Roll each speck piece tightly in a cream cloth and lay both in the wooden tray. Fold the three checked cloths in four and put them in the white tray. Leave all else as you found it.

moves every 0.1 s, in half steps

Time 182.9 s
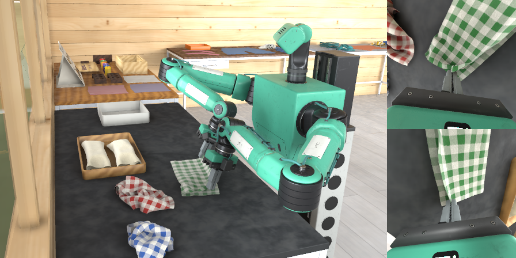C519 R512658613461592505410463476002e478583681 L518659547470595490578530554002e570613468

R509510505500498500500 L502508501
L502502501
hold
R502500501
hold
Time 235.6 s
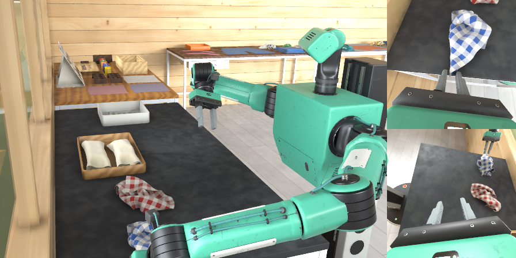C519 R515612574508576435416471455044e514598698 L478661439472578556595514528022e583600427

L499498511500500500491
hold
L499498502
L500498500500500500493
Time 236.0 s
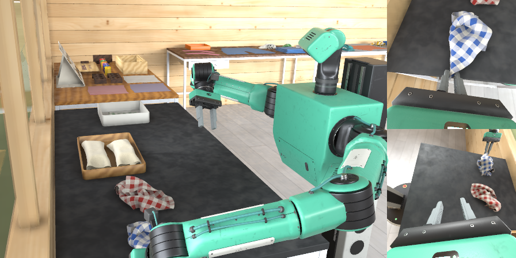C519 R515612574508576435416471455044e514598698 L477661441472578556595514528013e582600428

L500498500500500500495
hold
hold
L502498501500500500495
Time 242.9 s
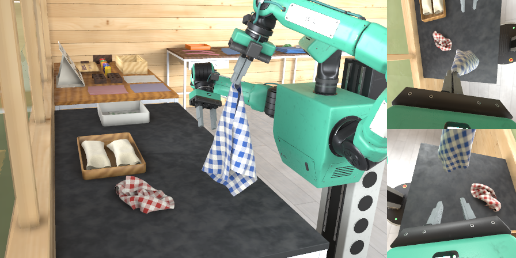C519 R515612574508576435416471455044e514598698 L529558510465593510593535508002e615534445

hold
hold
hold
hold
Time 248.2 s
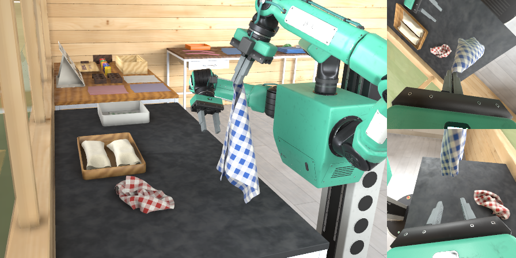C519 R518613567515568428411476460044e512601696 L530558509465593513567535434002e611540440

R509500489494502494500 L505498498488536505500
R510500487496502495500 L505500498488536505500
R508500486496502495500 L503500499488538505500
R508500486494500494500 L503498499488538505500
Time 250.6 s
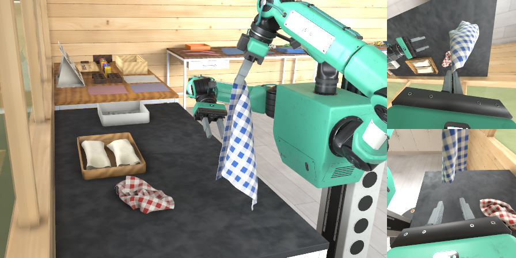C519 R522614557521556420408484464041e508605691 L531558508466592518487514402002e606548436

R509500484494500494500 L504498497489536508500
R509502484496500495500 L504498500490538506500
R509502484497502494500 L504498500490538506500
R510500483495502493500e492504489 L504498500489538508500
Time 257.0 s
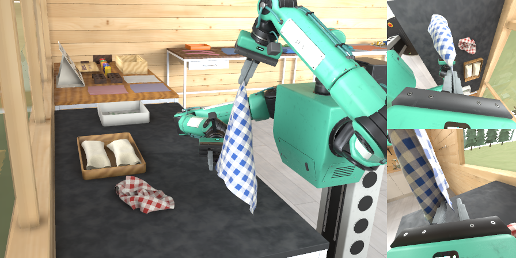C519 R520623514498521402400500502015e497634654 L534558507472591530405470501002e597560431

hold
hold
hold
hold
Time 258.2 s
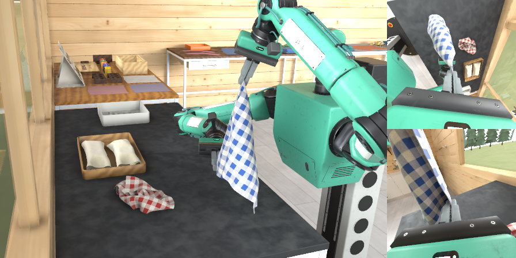C519 R520623514498521402400500502002e497634655 L534558507472591530405470501002e597560431

hold
hold
hold
hold
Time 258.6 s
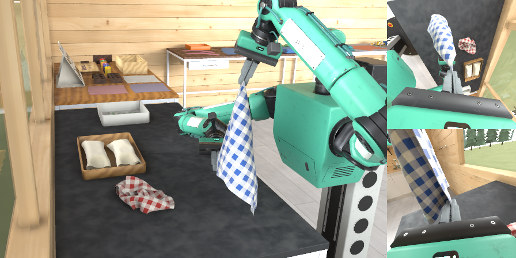C519 R520623514498521402400500502002e497634655 L534558507472591530405470501002e597560431

hold
hold
hold
hold
hold
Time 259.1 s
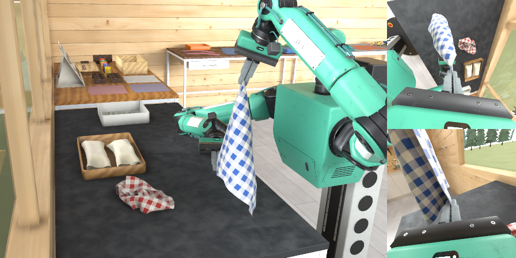C519 R520623514498521402400500502002e497634655 L534558507472591530405470501002e597560431

hold
hold
hold
hold
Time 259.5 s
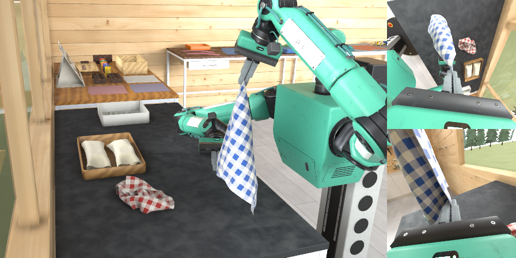C519 R520623514498521402400500502002e497634655 L534558507472591530405470501002e597560431

hold
hold
hold
hold
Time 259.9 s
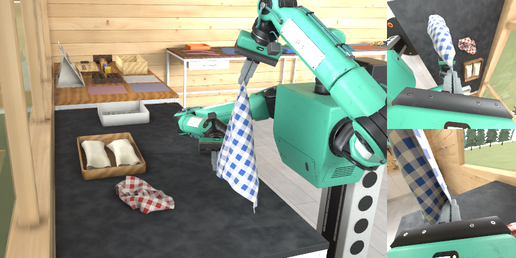C519 R520623514498521402400500502002e497634655 L534558507472591530405470501002e597560431

hold
hold
hold
hold
R502498513503500502500 L503500502502500501500
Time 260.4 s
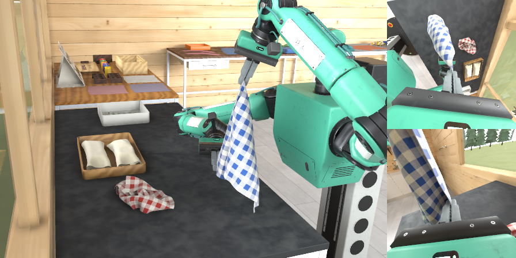C519 R520623514498521402400500502002e497634655 L534558507472591530405470501002e597560431

R503500524508500502500 L505504503504500500500
R502502542516500504500 L511510504512498500500
R500502557525500509500e493420549 L514514503518496501500
R501502572531500510500e497402558 L517518503521494503500e530532475
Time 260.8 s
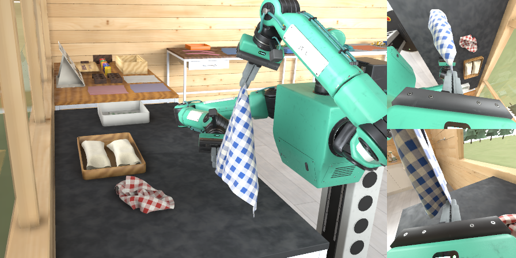C519 R520624522497531405400496502002e496625662 L535560508471589536405470497002e600564429

R501500576535500511500 L519518504522494501500e532534475
R502494579535498511500 L518520505523494499500e532536475
R501488576537498511500 L518520505523496499500
R502482574537498511500 L519520504525496500500
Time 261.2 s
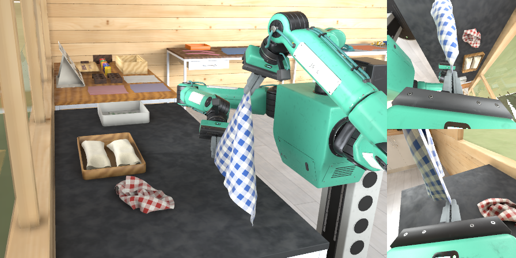C519 R520623538494553415401488500002e498605673 L538565508469581549405471488002e607571424

R504478571538498510500 L519520504525496500500
R504474566536498509500 L519518504525496500500
R505470565538496510500 L519518504523496499500
R507466561538496510500 L519520504523496499500
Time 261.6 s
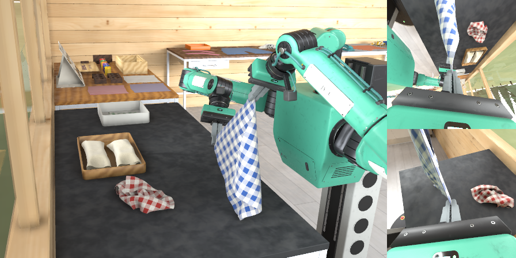C519 R521617552491572432402482494002e501591678 L542570509467571562406474480002e615580419

R507462557536496509500 L517520503523494499500
R508460555536496509500 L518518501524496497500
R510458551536496509500 L518518501524496497500
R510454547536496509500 L519520504524496497500
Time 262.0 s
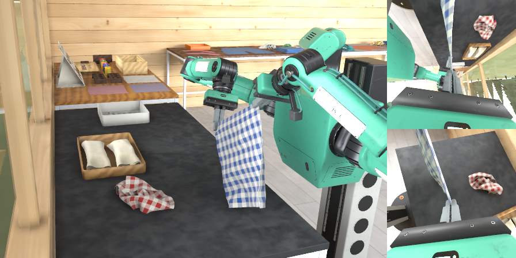C519 R523609563488587452403479486002e503580677 L545574510466560572406479473002e623588417

R512450541536496509500e509432471 L519520504524496497500
R514448537537496507500 L518520501524498497500
R516448534537496507500 L518520501524498497500
R518446529537496507500 L517520503524498497500
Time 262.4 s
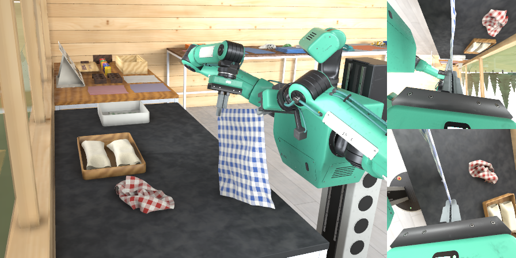C519 R526599571484596475405479478002e505566671 L548579510465547581406486468002e633595415

R520444522537496507500 L517520503523498499500
R520446518536496506500 L517518503522498498500
R517454514529496505500e522438460 L517516503520498497500
R512466511521496503500e527444476 L512512502514500496500
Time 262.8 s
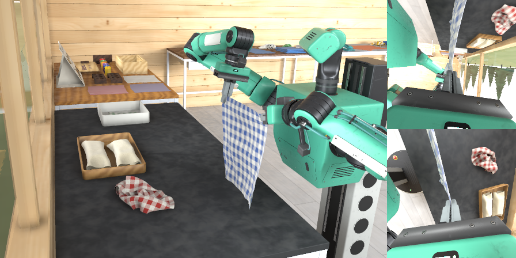C519 R530588574481598498407481470002e508553661 L551583511464534587407493465002e643599416

R509478509515498502500e523460488 L508506502508500498500
R505490507e511482492 L503502502
hold
hold
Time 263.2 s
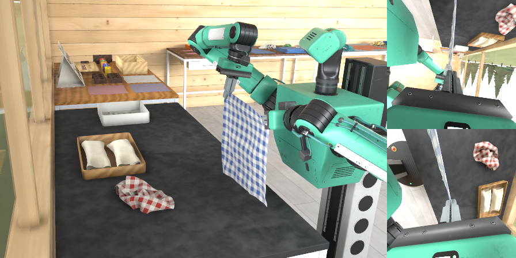C519 R531585575480598505407483468002e512548659 L552584511465530588407495464002e645600416

hold
hold
hold
hold
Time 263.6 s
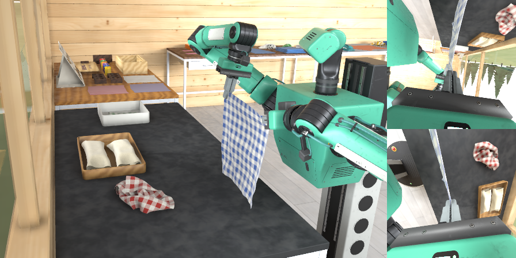C519 R531585575480598505407483468002e512548659 L552584511465530588407495465002e645600416

hold
hold
hold
hold
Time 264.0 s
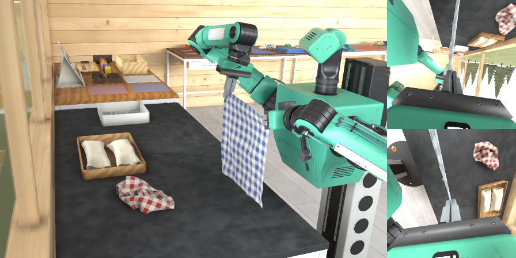C519 R531585575480598505407483468002e512548659 L552584511465530588407495465002e645600416

hold
hold
hold
hold
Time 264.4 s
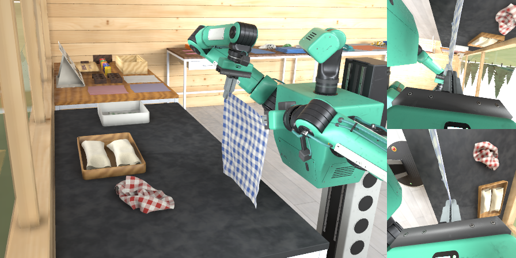C519 R531585575480598505407483468002e512548659 L552584511465530588407495465002e645600416

hold
hold
hold
hold
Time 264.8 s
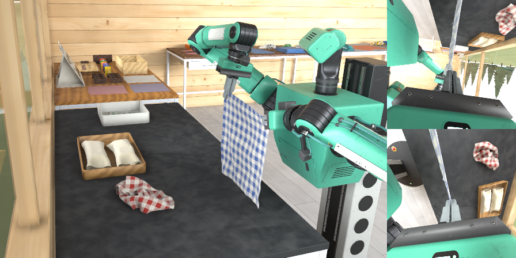C519 R531585575480598505407483468002e512548659 L552585511465530588407495465002e645600416

hold
hold
hold
hold
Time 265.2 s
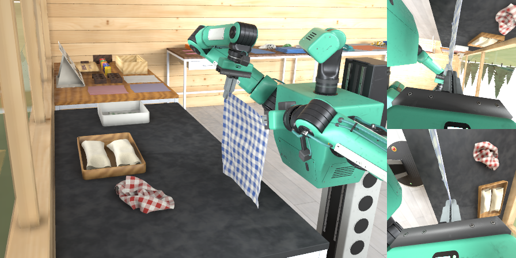C519 R531585575480598505407483468002e512548659 L552584511465530588407495465002e645600416

hold
hold
R496506503e501500503 L498504499498502499500
R493516501501500498500e503498506 L495514497500504496500
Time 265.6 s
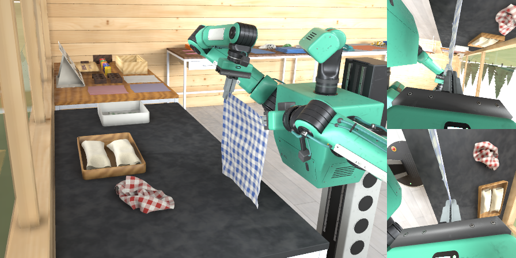C519 R530586575481598505407483468002e512547659 L552585511466531589406495465002e645600416

R483530497502500497500e502500505 L485528494501504494500
R475540495501500494500e492512502 L475540491502506492500
R465548492502500492500e480526498 L466546488502504492500
R457552490501500489500 L458548486500502491500
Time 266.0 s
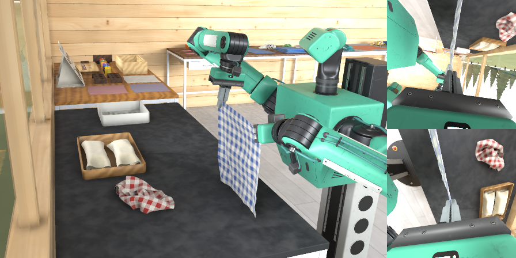C519 R525594573486599507406489467002e511549659 L546594509470530590405501468002e642602416

R452552487503500490500 L454548484500500491500e469504499
R452548487503500490500 L452546483500500491500
R450546486502500492500 L451544482502500492500
R450546486502500492500 L448544482501500494500
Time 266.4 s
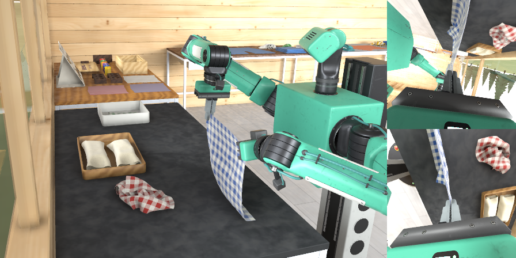C519 R514604570493599509406496467002e505556657 L536603505472530591405507469002e635604415

R448546487502502492500 L448542482501500494500
R446546486502502492500 L448542482499500493500
R447544484502500492500 L448542482499500493500
R447544484502500492500 L446540481501500494500e452510503
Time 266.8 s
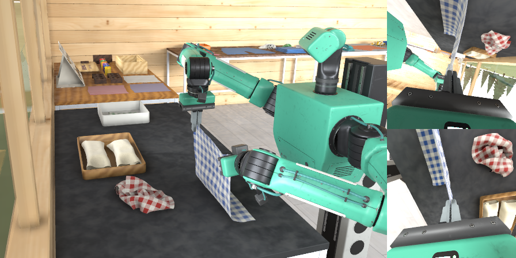C519 R503613566499599511405503468002e501563653 L525612502474530592406512469002e626607415

R446544486502500492500 L446540481501498494500e454510504
R446544486502500492500 L446540481501500494500e454512504
R446544486504500493500e487530474 L448542482501500494500e451520509
R447542484503500495500e486526472 L446540481501500494500e449530508
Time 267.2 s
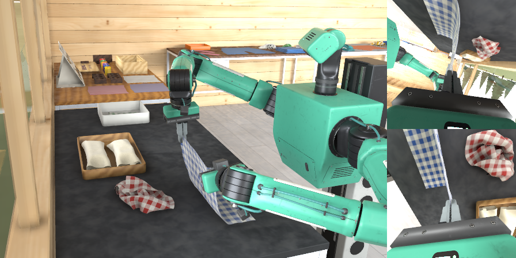C519 R492622562505599513406509468002e497569649 L514621498475530592406517469002e617610416

R447542484501500494500e486528472 L446540481500500491500e449538513
R446544486501502494500 L448538482500500491500e448544515
R450542488501502494500 L451536484502500492500e453538515
R457536490503500495500 L458532486501500494500e460532514
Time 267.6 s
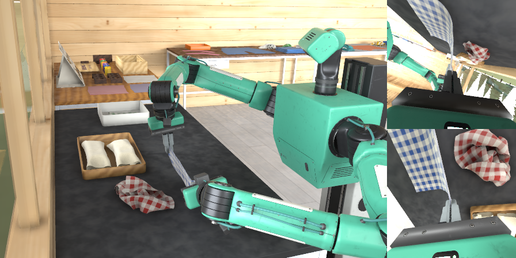C519 R482630559510598514406514469002e495575643 L504629494476529593408523469002e607618419

R470526492502500497500 L469522490e467530514
R481516496 L482514492499500497500e478524511
R491508500
hold
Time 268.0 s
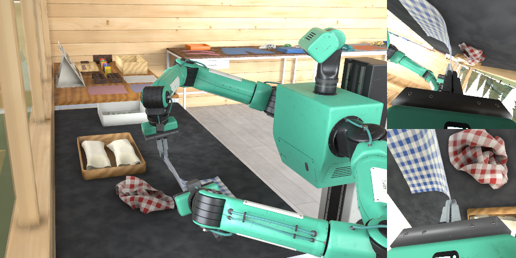C519 R478633557511598515406516469002e494577640 L500632493477530593408524469002e603622420

R498502503500500500500 L502498501
hold
hold
R503500504 L502498501499500502500
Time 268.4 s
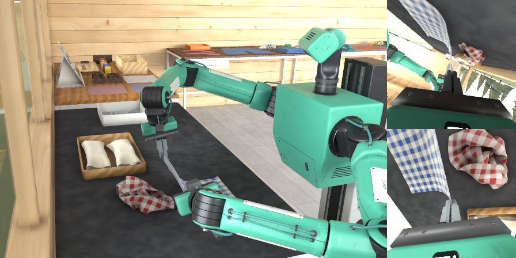C519 R478633557512598515406516469002e494577640 L500632493477530593408524469002e603622421

R506498506501500503500 L506496501497500505500
R512494507501500507500 L514494503494502515500
R518492508499498511500 L522490505491502525500
R526490510498498512500 L528490507490504531500
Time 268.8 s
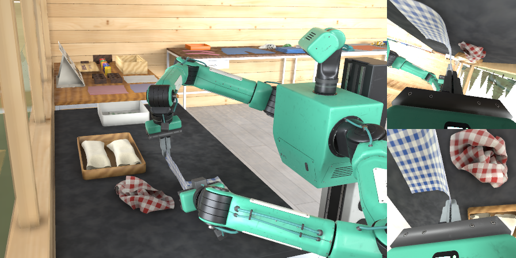C519 R481632558506599515406511468002e494576641 L503631494473530592406511469002e606622420

R530492512499500513500 L532490509488506534500
R533494514498500515500 L535494511485510535500
R537498516497500514500 L539496512485512535500e526498494
R540502518495498513500 L544502515486516533500e524496495
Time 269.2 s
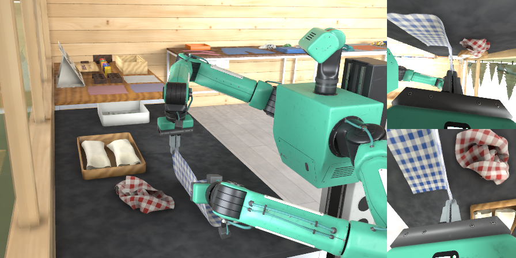C519 R488631560496599514405501468002e496573645 L510630496472532591404485476002e613622418

R544504520495498513500 L546504516484520532500
R543506517495500513500 L545506514482520531500
R541506516495500513500 L543506513482520531500
R535508515496500511500 L541508513481518530500
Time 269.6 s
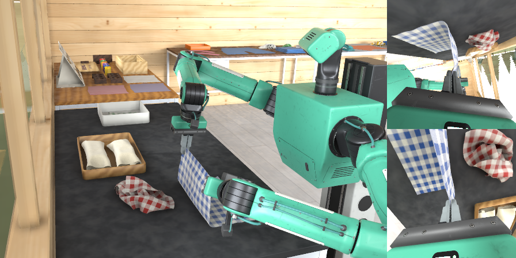C519 R496632563487599510406491467002e497571650 L519632499477536590408462492002e618622418

R533510514496498511500 L534510512479518530500
R530512512496498511500 L531512510479518530500
R525514512496500511500e503494506 L527516508477518529500
R524516511495500509500 L526518507475518528500
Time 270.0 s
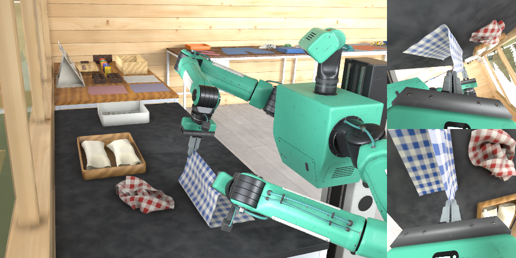C519 R502634565479597508407483467002e498570652 L525635501480545587417444509002e621622417

R524518511495500509500 L526518507474518527500
R525522512497500510500 L526520507472520526500
R525524512497498510500 L527524508471520523500e498490499
R526526510497498510500 L527526508469520522500e499488497
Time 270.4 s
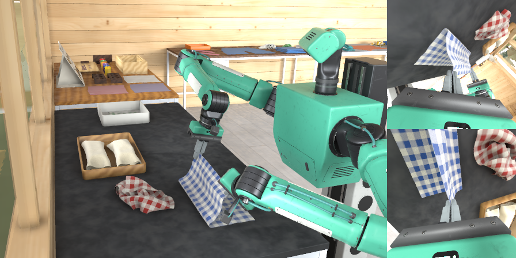C519 R507639567473596506409476467002e498570652 L530640503482557580431435531002e621621417

R526526510495500509500 L527528508469518522500e501490498
R525528512496500507500 L527528508469516522500
R524530511496500507500 L527530508469514522500
R524532511496500507500 L525532509467512523500
